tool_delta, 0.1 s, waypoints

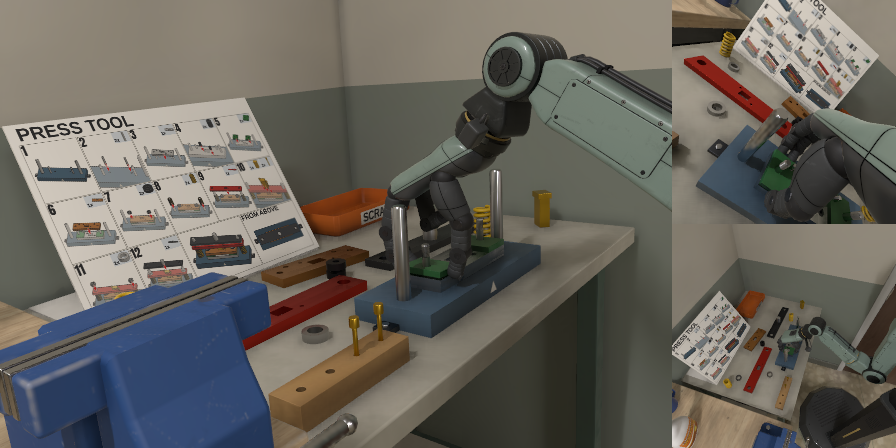R 98 248 760, 1 100 0, -76 1 65, 53, tips 19 20 148, 30 91 150, 8 91 150, -13 52 67. Base. Camera 306, -2 24 97, 100 8 0

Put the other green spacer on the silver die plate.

R500500499500501499503t500499500i500502500m500501500r500499500 B499500500
